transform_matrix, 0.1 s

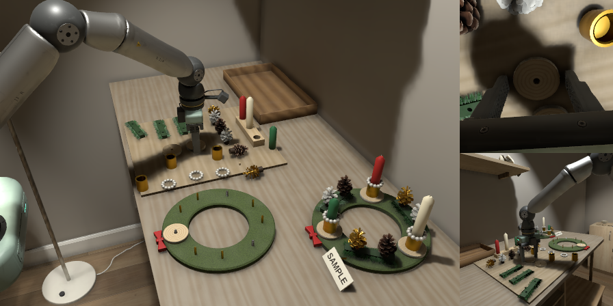R 611 214 914, 1 0 -100, -20 -98 0, 68. Camera 387 -767 1572, 26 78 -57, 94 -33 -1
matrix: 0.980 -0.201 0.008 0.611 -0.201 -0.980 0.002 0.214 0.007 -0.003 -1.000 0.914; gripper: 0.068

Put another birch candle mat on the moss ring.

matrix: 0.980 -0.201 0.008 0.611 -0.201 -0.980 0.001 0.213 0.007 -0.003 -1.000 0.910
